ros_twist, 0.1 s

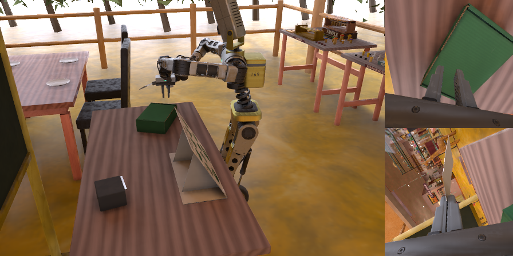R 548 -254 178, 96 21 -20, -24 17 -96, 0. L 439 34 202, 2 -8 -100, 99 11 1, 19. Base. Camera 240 1868 906, 2 -89 -45, -100 -2 -2

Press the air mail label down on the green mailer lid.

right_twist: {linear: {x: -0.095, y: 0.224, z: 0.001}, angular: {x: -0.01, y: -0.07, z: 0.44}}
right_gripper: {position: 0.000}
left_twist: {linear: {x: 0.105, y: -0.068, z: -0.001}, angular: {x: 0.09, y: 0.02, z: -0.34}}
left_gripper: {position: 0.019}
cmd_vel: {linear: {x: 0.000, y: 0.000}, angular: {z: 0.00}}
